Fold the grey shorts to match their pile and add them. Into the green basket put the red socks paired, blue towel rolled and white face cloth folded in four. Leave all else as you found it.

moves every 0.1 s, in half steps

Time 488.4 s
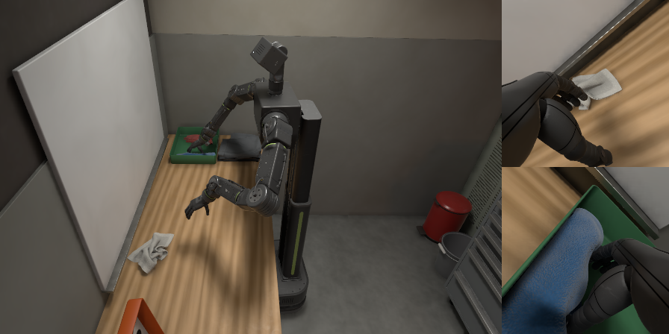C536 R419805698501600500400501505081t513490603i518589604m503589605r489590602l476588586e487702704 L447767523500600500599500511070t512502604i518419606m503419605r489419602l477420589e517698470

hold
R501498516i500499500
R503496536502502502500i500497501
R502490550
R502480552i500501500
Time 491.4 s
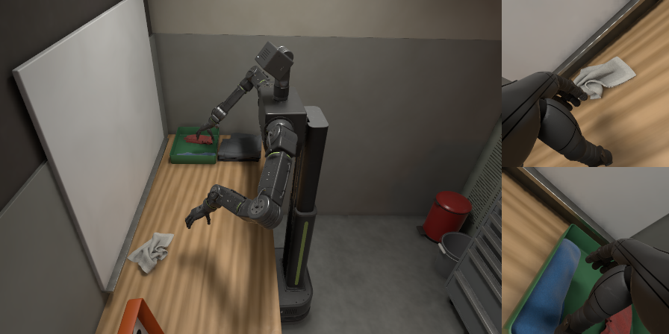C536 R439769687500600500401500511081t513490603i518589604m503589605r489590602l476588586e515674700 L451767506500600500600500507070t512502604i518419606m503419605r489419602l477420589e519697450

B490562485
B490559486
B491553488
B493544490
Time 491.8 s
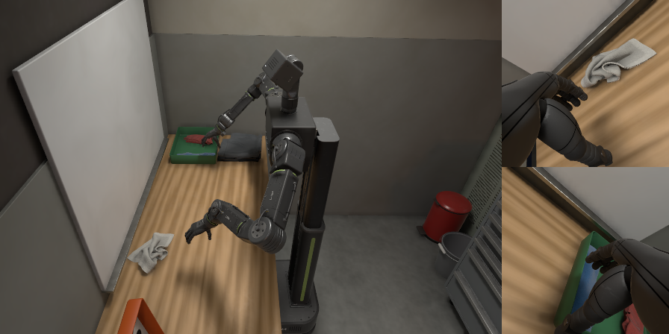C536 R449769667500600501401500515081t513490603i518589604m503589605r489590602l476588586e525674677 L453767485500600501600500503070t512502604i518419606m503419605r489419602l477420589e519698428

B495532492
B497518495
hold
hold
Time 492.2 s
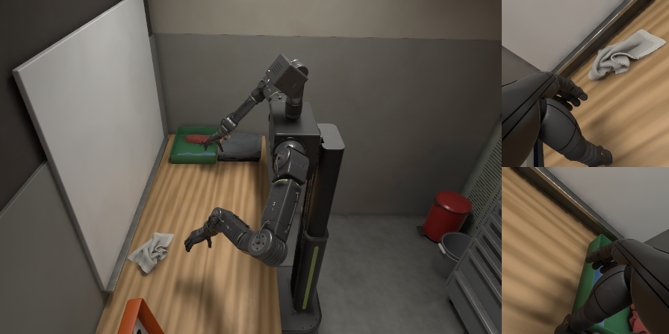C536 R453769659500600501401500516081t513490603i518589604m503589605r489590602l476588586e528674668 L454767477500600501600500501070t512502604i518419606m503419605r489419602l477420589e518698419

hold
hold
hold
hold
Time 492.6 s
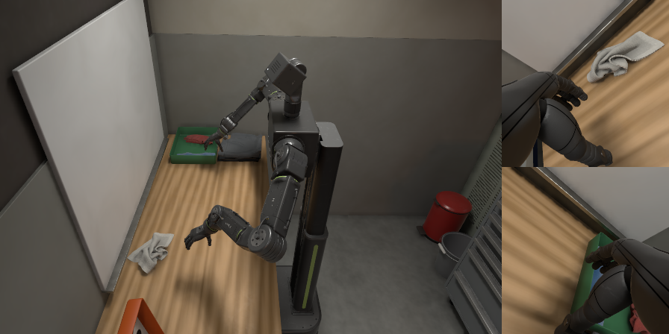C536 R452769661500600500401500516081t513490603i518589604m503589605r489590602l476588586e529674669 L454767479500600500600500501070t512502604i518419606m503419605r489419602l477420589e519697419

hold
hold
hold
hold
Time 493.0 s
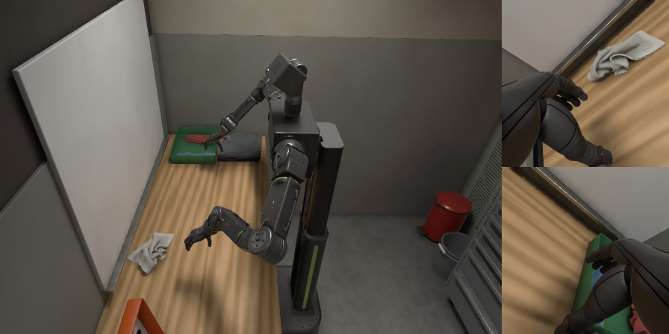C536 R452769660500600500401500516081t513490603i518589604m503589605r489590602l476588586e529674668 L454767479500600500600500502070t512502604i518419606m503419605r489419602l477420589e519697419

hold
hold
hold
R502508498e498510500 L502508498e500510500
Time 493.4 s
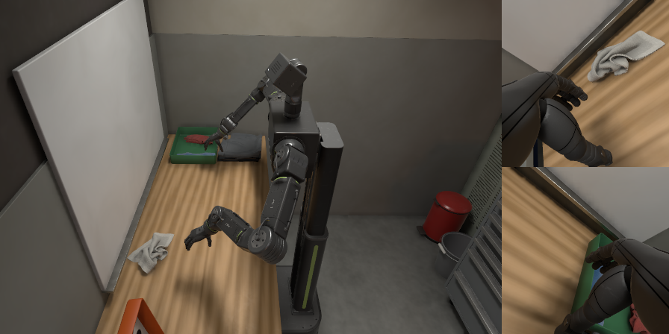C536 R453769660500600500401500516081t513490603i518589604m503589605r489590602l476588586e529674668 L454767479500600500600500501070t512502604i518419606m503419605r489419602l477420589e519697419

R502524500e498526500 L502524500e500526500
R502542500e496542500 L502544500e500544502
R502556498e494552500 L502556500e498554502
R502560498e494556500 L502560498e498558502
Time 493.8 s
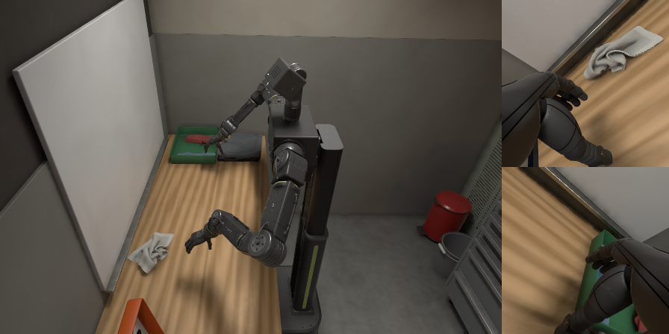C536 R453775660500600500401500516081t513490603i518589604m503589605r489590602l476588586e528679668 L454773479500600500600500501070t512502604i518419606m503419605r489419602l477420589e519703420

R502556498e498558500 L502556498e500556500
R502542498e506550500 L502542498e500548498
hold
hold
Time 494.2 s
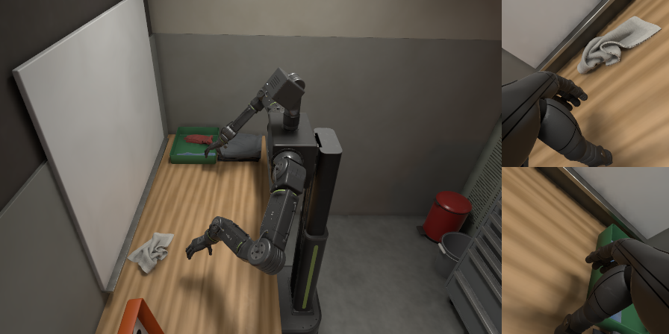C536 R452783660500600500401500516081t513490603i518589604m503589605r489590602l476588586e529688668 L454781479500600500600500502070t512502604i518419606m503419605r489419602l477420589e519712419

hold
hold
hold
R497498478t500503501i500493501m500497500r500497500l500498501 L498500500t500495500i500502500m500503500r500504500l500510502
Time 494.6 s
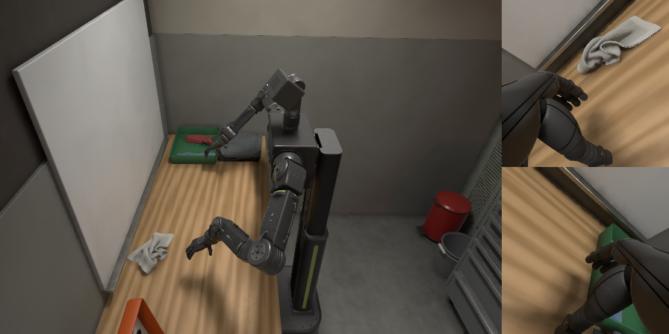C536 R453783660500600500401500516081t513490603i518589604m503589605r489590602l476588586e529688668 L454781479500600500600500502070t512501604i518419606m503420605r489419602l477420590e519712419

R490496454500498502500t500508501i500487501m500491500r500491500l501493504 L496498500t500490500i500508500m500509500r500509500l500515502
R483494421500496502500t500511501i500486501m500489500r500488500l501492504 L492496500500502502500t500487500i500510500m500512500r500512500l500515502
R476494399500494502500t500513500i500488500m500489500r500488500l500493503 L488496498t500487500i500510499m500512500r500512500l500506500
R475494385500494502500t500511500i500488500m500489500r500488500l500491503 L486496497t500489500i500510500m500512500r500511500l500503500
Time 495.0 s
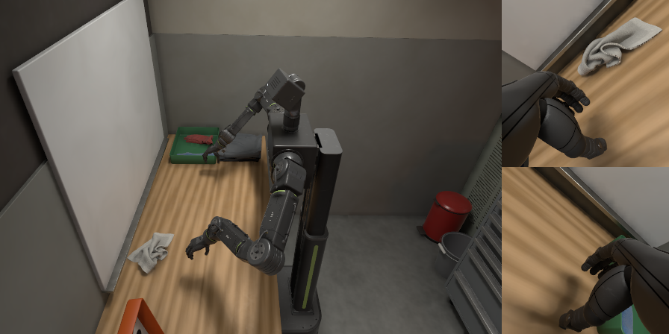C536 R449783647499600500401499514058t513503605i518571605m503577605r489576602l477579590e525689668 L452780479499600500600501501043t513487604i518431605m503433605r489433602l477436592e518712420

R471494379500494502500t500511500i500489500m500488500r500488500l500491502 L486496497500502502500t500497500i500510500m500505500r500505500
R471496379500494502500t500513500i500495500m500488500r500488500l500488501 L488496500t500498500i500505500m500504500r500504500
R471496381500494502500i500495500m500493500r500495500l500489500 L490496500500504502500t500501500i500501500m500501500l500501500
R471496383500494504500t500503500m500494500r500495500l500495500 L490496500t501490498i500504499m500504499
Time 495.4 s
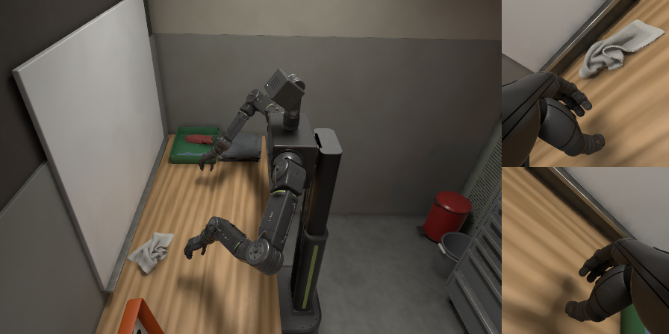C536 R444782627498600501401498511034t513516605i518562605m503564606r489564602l477565592e514692665 L450780479498600500600502499034t513484604i518438605m503438605r489439602l477437592e517712420

R471498383500494504500t500503500l500497500 L490496500t500499500i500502500m500501500
R471498383500494504500t500508498i500495499m500497499 L490496500500502502500t500493499i500504499m500502499
R471498383500494502500t500501500i500499500m500499500 L490498500t500502501i500499500m500499500
R469498383500494502500t500499500i500501500e418524447 L490498500500502502500
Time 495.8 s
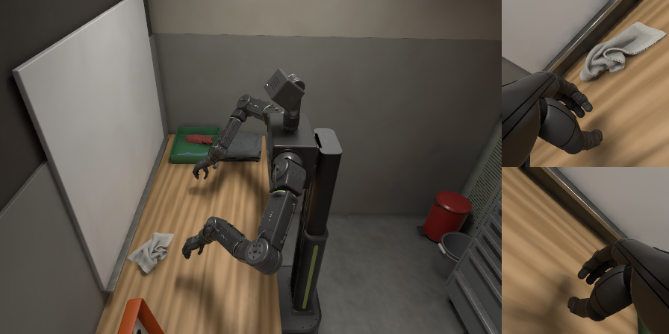C536 R439782608496600501400496508028t513520604i518559605m503561605r489561602l477563592e502697658 L448780478498600500600502498027t513480604i517440605m503440605r489439602l477437592e516712420

R467498385500494502500e416522439 L492498500500502502500t500503501m500499501
R467498385500494504500e421522435 L494498500
R466498387e425524429 L496498500500502502500
R468500387e429526423 L496500502500502502500
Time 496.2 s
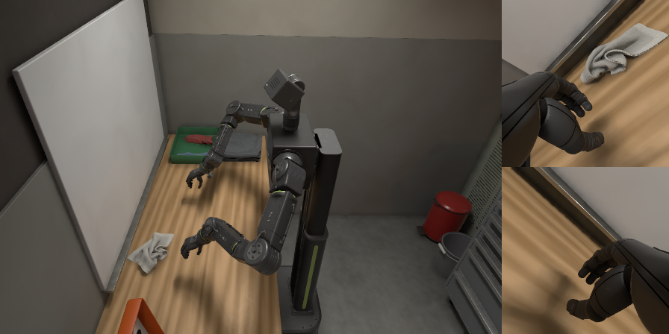C536 R433782588495600501400495505030t513518604i518561605m503561606r489561602l477563592e488701648 L446779478497600500600503497030t513482605i518439605m503439605r489439602l477437592e516712420

R466504387500500502500e433530415 L496500502500504502500
R466508387500502504500e438532407 L496500502
R464514387e444534402 L496502502502502504500
R464518389500504504500e450534398 L496502504
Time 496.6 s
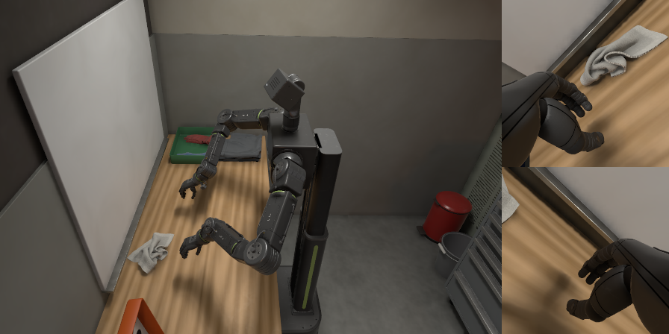C536 R426784569494600501400494506030t513518604i518561605m503561606r489561602l477563592e478706633 L445780479495600500600505495030t513482605i518439605m503439605r489439602l477437592e516712421

R464522389500504504500e456536392 L498502506500502504500
R464528391500504504500e464536389 L498502506500502504500
R462530390e473536383 L498504506
R462532390500504504500e483538377 L498506506500502504500
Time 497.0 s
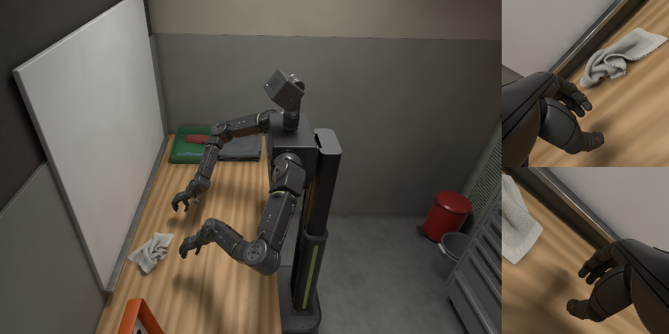C536 R420789550493600501401492508030t513518604i518561605m503561606r489561602l477563592e471712614 L444781479493600501600507495030t513482605i518439605m503439605r489439602l477437592e515713421

R462534392e491538374 L498506508
R464534398500504506500e501534376 L500504508500502502500
R466532409e509530382 L500504508500502502500
R473526427e514524398
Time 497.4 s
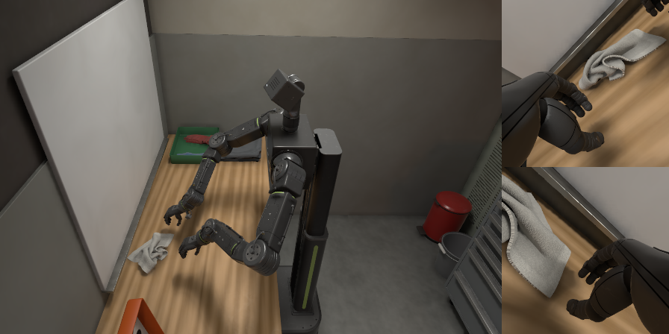C536 R413795533491600502401491510030t513518604i518561605m503561606r489561602l477563592e470718593 L444782480492600501599508493030t513482605i518439605m503439605r489439602l477437592e515715422

R480520447e515518421 L502502506
R489512472
R496506488498502502500 L502500504
hold
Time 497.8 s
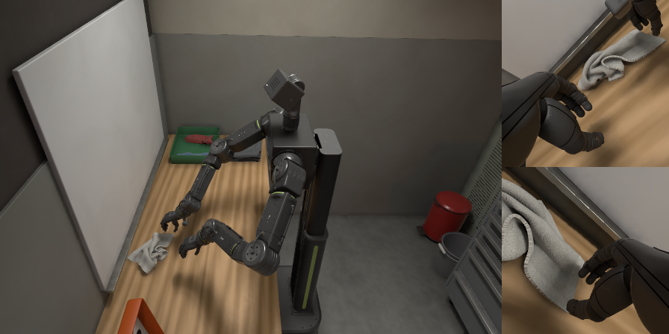C536 R411797527490600501401490511030t513518604i518561605m503561606r489561602l477563592e472720583 L444782481492600500599508493030t513482605i518439605m503439605r489439602l477437592e515715422

hold
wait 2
R502498504
R502498506
hold
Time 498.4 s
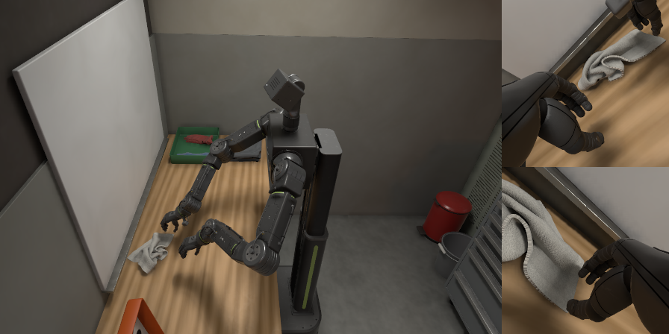C536 R411797527490599501401490511030t513518604i518561605m503561606r489561602l477563592e472720583 L444782481492600501599508493030t513482605i518439605m503439605r489439602l477437592e515715422

hold
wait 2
R500506502
R498516500
R498528498e521528477
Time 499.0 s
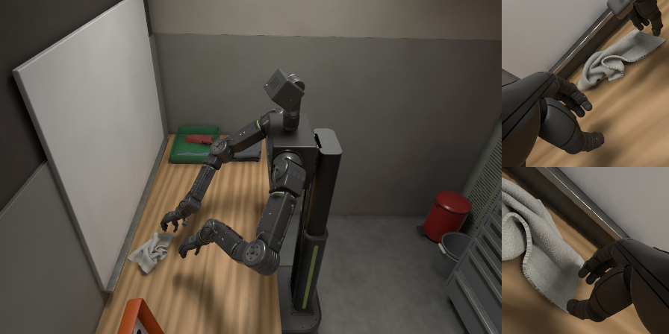C536 R411798527490599501401490511030t513518604i518561605m503561606r489561602l477563592e473721582 L444782481492600500599508493030t513482605i518439605m503439605r489439602l477437592e515715422

R496534498500498502500e527536471
R496536498e529536465
R496534500e527528463
R498528498e523520463
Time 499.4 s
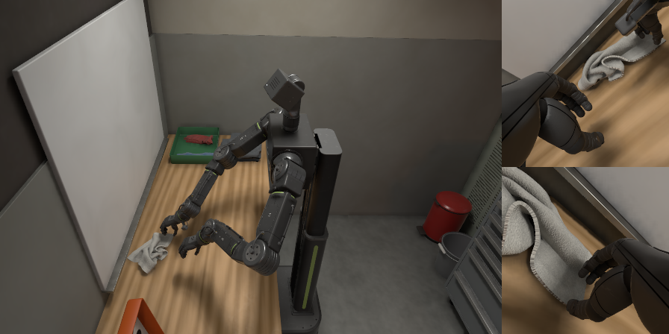C536 R410804526489599501401489510030t513518604i518561605m503561606r489561602l477563592e477726578 L444782481492600500599508493030t513482605i518439605m503439605r489439602l477437592e515715422

R498522500500500500500e519516471
Re511510480
R502504502
hold
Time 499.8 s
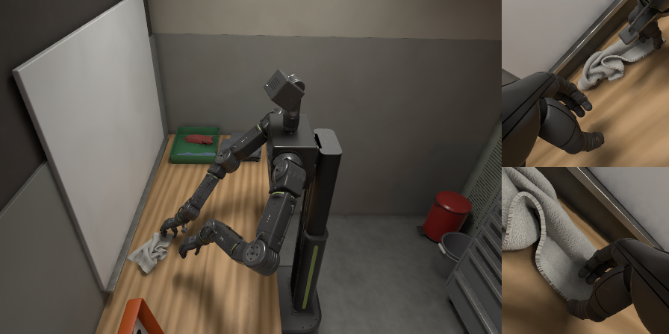C536 R409807526490599501401490510030t513518604i518561605m503561606r489561602l477563592e479728574 L444782481492600501599508493030t513482605i518439605m503439605r489439602l477437592e515715422

hold
hold
R502500502
hold
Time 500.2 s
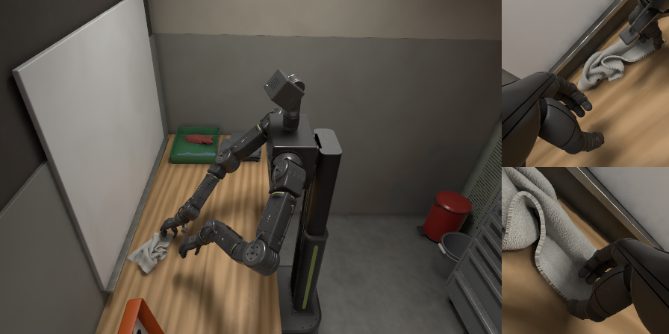C536 R409807526490599501401489510030t513518604i518561605m503561606r489561602l477563592e479728574 L444782481492600500599508493030t513482605i518439605m503439605r489439602l477437592e515715422

hold
R502500502
hold
R502502502
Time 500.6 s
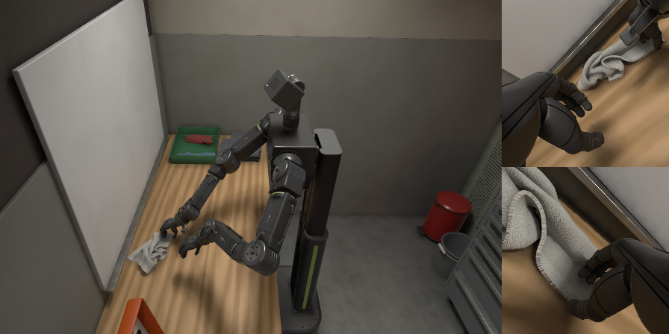C536 R409808526490599501401489510030t513518604i518561605m503561606r489561602l477563592e480728574 L444782481492600500599508493030t513482605i518439605m503439605r489439602l477437592e515715422

hold
hold
R504500502
R504502502
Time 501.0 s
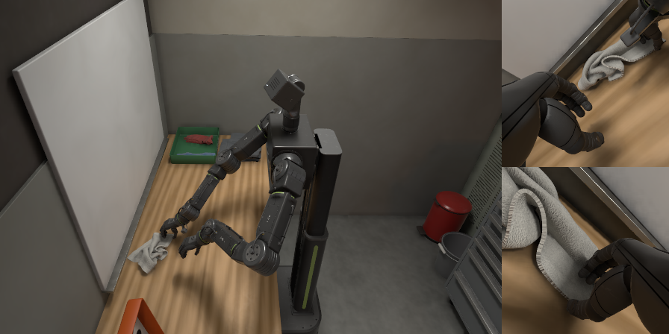C536 R409808526489599501401489510030t513518604i518561605m503561606r489561602l477563592e480728573 L444782481492600500599508493030t513482605i518439605m503439605r489439602l477437592e515715422

hold
hold
hold
Rt500502500i500497500m500497500r500497500l500497500
R502500502t500504500i500495500m500494500r500495500l500495500
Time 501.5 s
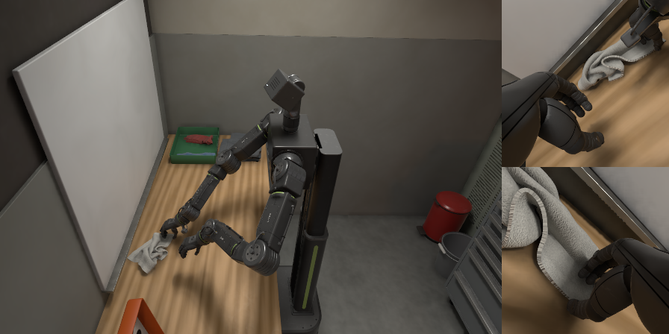C536 R409808526490599501401490510028t513518604i518559605m503559606r489560602l477562592e480728573 L444782481492600500599508493030t513482605i518439605m503439605r489439602l477437592e515715422

R500500504i500495500r500495500l500495500
Rt500504500i500495500m500494500r500495500l500495500
Rt500504500i500495500m500494500r500495500l500495500
R502502502t500504500i500495500m500494500r500495500l500495500
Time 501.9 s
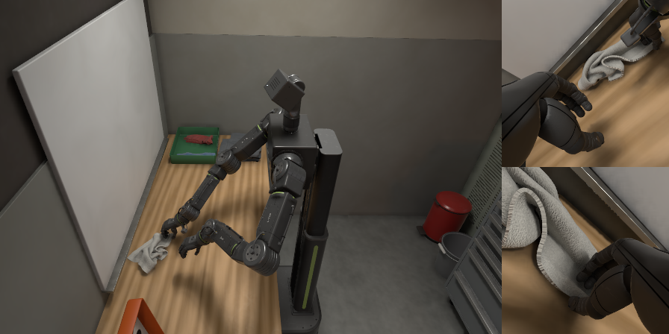C536 R409808526490599501401490510018t513522604i518553605m503552606r489553602l477555592e480728573 L444782481492600500599508493030t513482605i518439605m503439605r489439602l477437592e515715422

Rt500504500i500495500m500494500r500494500l500495500
Rt500504500i500495500m500494500r500494500l500495500
Rt500505500i500494500m500494500r500494500l500495500
Rt500505500i500494500m500494500r500494500l500495500
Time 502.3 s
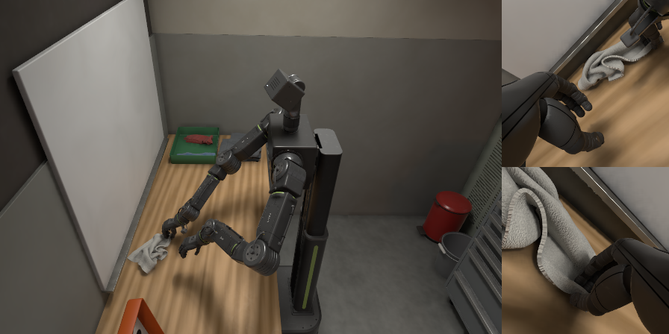C536 R409808526489599501401489510007t513527605i518547606m503545606r489546602l476549592e480728572 L444782481492600500599508493030t513482605i518439605m503439605r489439602l477437592e515715422

Rt500505500i500494500m500494500r500494500l500495500
Rt500505500i500493499m500494500r500494500l500495500
Rt500507499i500493498m501499499r500495500l501495500
Rt500506499i500496499m501498499l501495500
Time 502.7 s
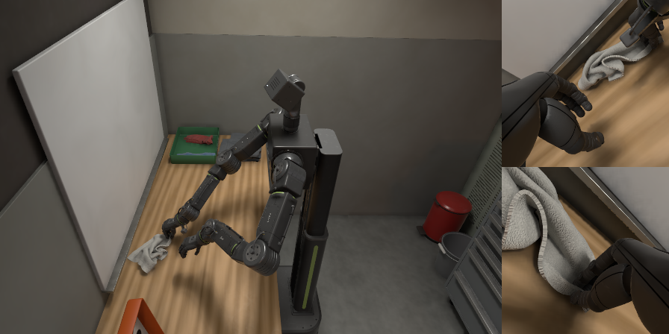C536 R409808526489599501401489510003t513528606i518544606m503543606r489539603l477543592e480728572 L444782481492600500599508493030t513482605i518439605m503439605r489439602l477437592e515715422

R504502504t502519493i498489496m501493497
Rt504533484i497482491m501489495
Rt506542474i497476487m501486492
hold
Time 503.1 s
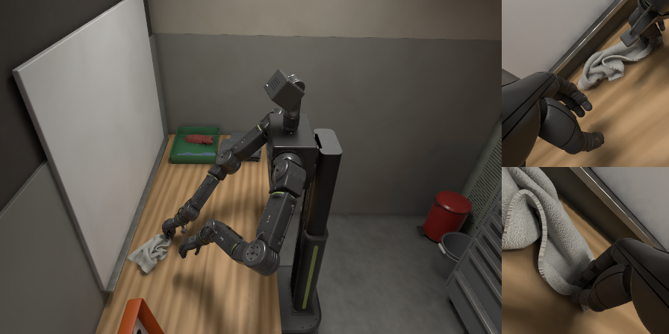C536 R408808526489599501401489510000t513530605i518543606m503541606r489539603l477540592e480728572 L444782481492600501599508493030t513482605i518439605m503439605r489439602l477437592e515715422

Rt506540475
hold
R502502502
Rm501486492
R500502502
hold
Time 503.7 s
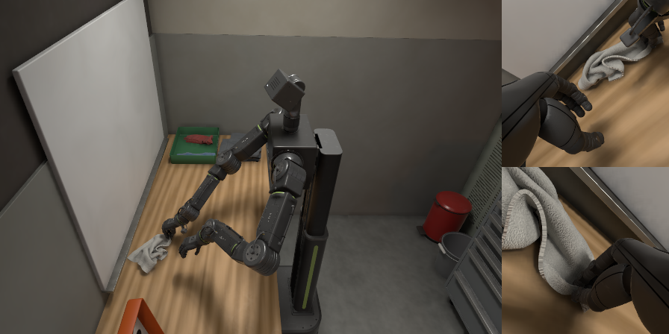C536 R408808526489599501401489510000t513530605i518543606m504541606r489539603l477540592e480728572 L444782481492600500599508493030t513482605i518439605m503439605r489439602l477437592e515715422

R500500504m501487493
hold
R500502504t506540475
Ri497476487
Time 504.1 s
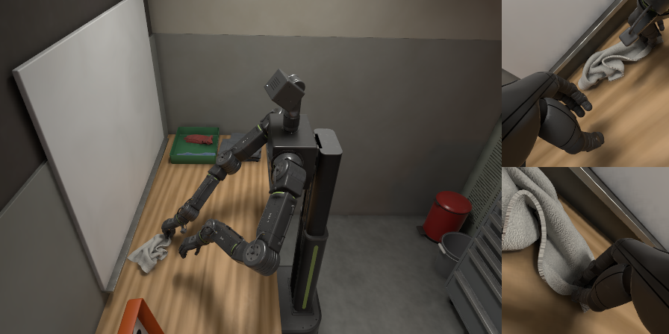C536 R408808526489599501401489510000t513530605i518543606m503541606r489539603l477540592e481728571 L444782481492600500599508493030t513482605i518439605m503439605r489439602l477437592e515715422

hold
hold
Rm501487493
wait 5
R506488510500498504500
R509478520500496508500e489510564
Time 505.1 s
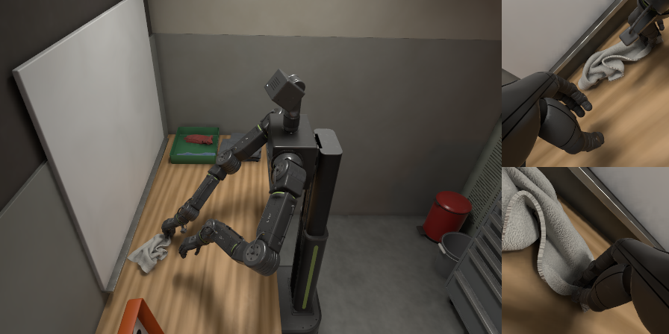C536 R408808527488599501401488510000t512530605i518543606m504541606r489539603l477540592e480728572 L444782481492600501599508493030t513482605i518439605m503439605r489439602l477437592e515715422

R513470537502496512500
R516472549502496512500
R520476559500496512500 L504498502500500502500
R522484561500498508500
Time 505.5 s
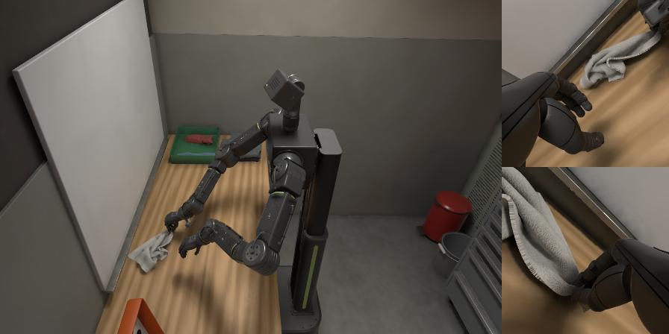C536 R410803534482598502402481507000t512530605i518543606m504541606r489539603l477540592e478730587 L444782481491600501599509493030t513482605i518439605m503439605r489439602l477437592e515715422

R519490565500500506500
R519494567500500504500
R517494571500500506500
R519496573e507494572
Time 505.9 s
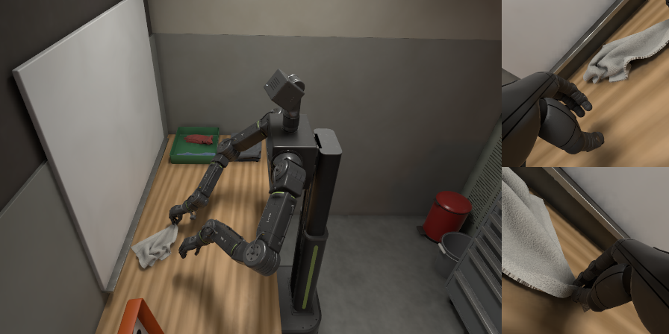C536 R413802545478598501403478507000t512530605i518543606m504541606r489539603l477540592e479730601 L444782481491600501599509493030t513482605i518439605m503439605r489439602l477437592e515715422

R519496577500500506500e509492570
R519496579e511490570
R519496577500500504500e515492567 L502498502
R517498573502500504500e516492561
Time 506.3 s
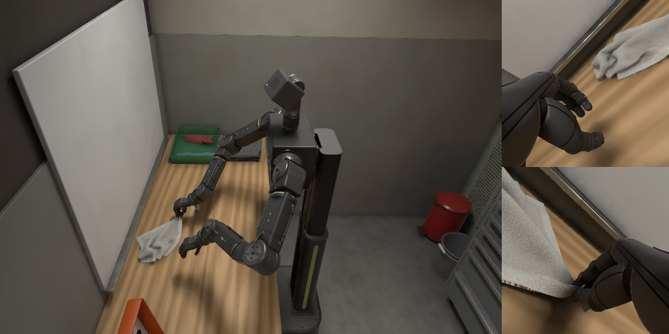C536 R416802558476597501403476507000t512530605i518543606m504541606r489539603l477540592e481729614 L444782481491600501599509493030t513482605i518439605m503439605r489439602l477437592e515715422

R514500561
R510500546
R507500528500500502500
hold
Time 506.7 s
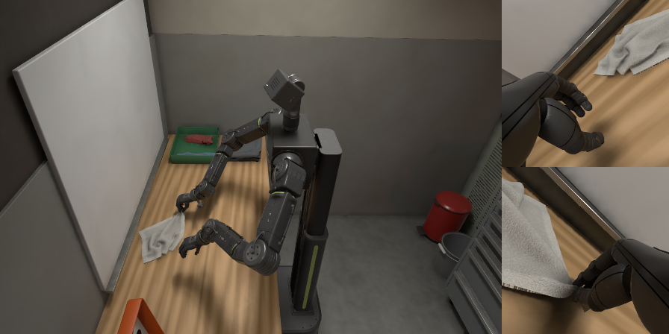C536 R417802566474597502404474507000t512530605i518543606m504541606r489539603l477540592e483728621 L444782481491600501599509493030t513482605i518439605m503439605r489439602l477437592e515715422

hold
hold
hold
L493502514500502500500
R502498502 L481508527500506500500
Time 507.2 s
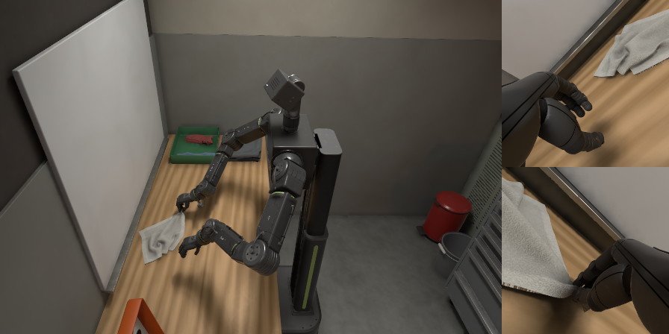C536 R417802566474597502404474507000t512530605i518543606m504541606r489539603l477540592e484728621 L443782482491600501599509493030t513482605i518439605m503439605r489439602l477437592e515715422

L468514543500510500500
L458522554500512500500
L456528560500514500500
L456532560500514500500
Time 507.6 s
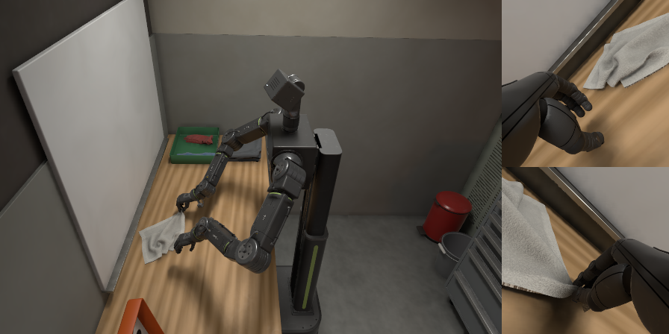C536 R417802566474597502404474507000t512530605i518543606m504541606r489539603l477540592e484728621 L436786490492600501599508486030t513482605i518439605m503439605r489439602l477437592e508721428

L458534558500514500500
L462538557500514502500
L464540555500514502500
L466542551500514502500
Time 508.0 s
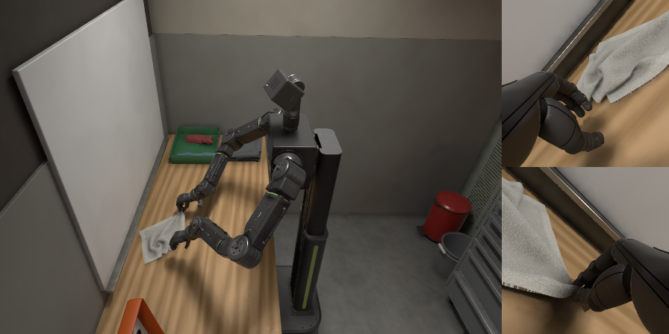C536 R417802566474597502404474507000t512530605i518543606m504541606r489539603l477540592e484728621 L429793500492600502597508477030t513482605i518439605m503439605r489439602l477437592e502726437

L468546549500512500500
L470548547500508500500e466522557
L474550543
L479548537
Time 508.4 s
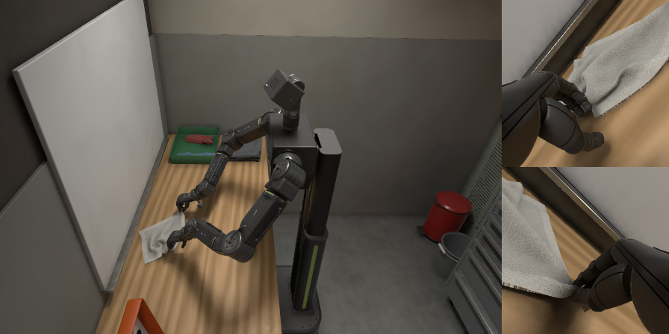C536 R417802566474597502404474507000t512530605i518543606m504541606r489539603l477540592e484728621 L423802507492600502596508473030t513482605i518439605m503439605r489439602l477437592e496730446

L485542529
L491532522
L496518512
L500508506
